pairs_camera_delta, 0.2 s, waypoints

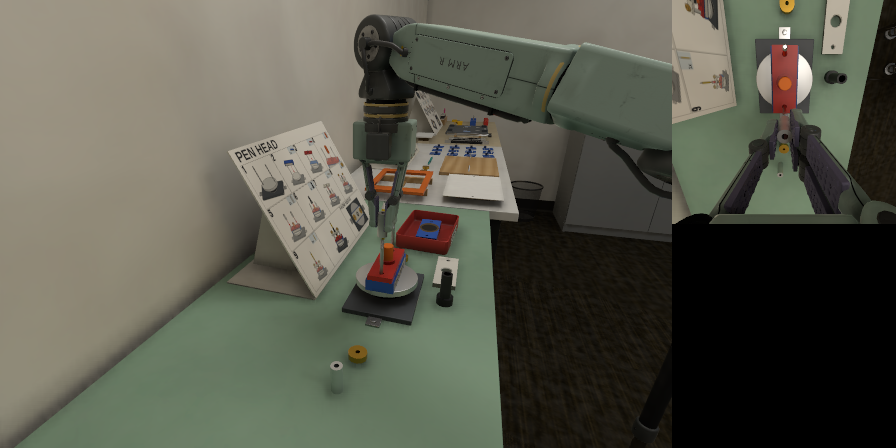R 74 -12 587, 2 92 38, 94 11 -32, 13. Camera 1186, -2 -92 -38

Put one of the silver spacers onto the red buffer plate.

position x=+0 y=+9 z=+4 grip=-13
